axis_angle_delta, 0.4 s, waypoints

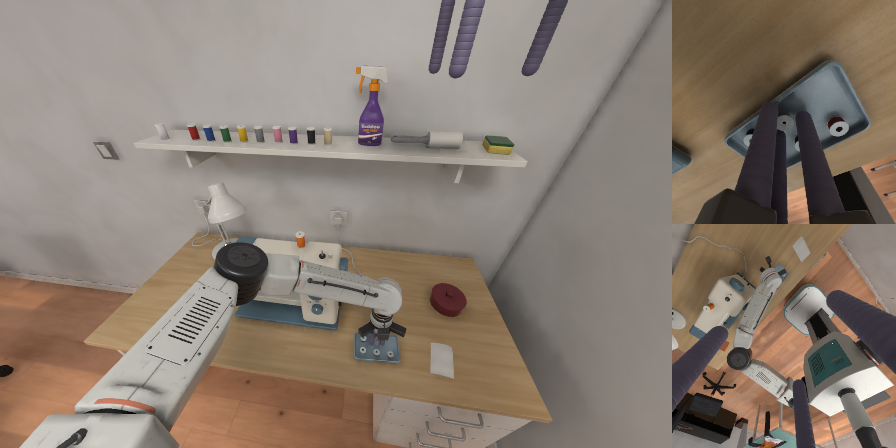R 503 -107 792, 0 0 -100, 0 -100 0, 116. L 551 -70 18, 0 0 -100, -36 -93 0, 25. Camera 143 12 795, 80 12 -59, 14 -99 0

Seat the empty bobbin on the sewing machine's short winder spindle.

right position: 0.0 0.0 0.0
left position: 0.0 0.0 -0.1; rotation: -0.67 -0.40 -0.63 0.1; gripper: 0.0
